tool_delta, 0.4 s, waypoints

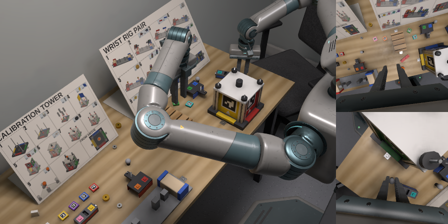R 308 1222 1419, 0 100 0, -100 0 10, 20. L 15 1017 1073, 0 100 0, 71 0 71, 34. Base. Camera 1275, -2 71 70, 100 3 0

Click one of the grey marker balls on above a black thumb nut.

R531517375501500486480 L500500500 B500500500
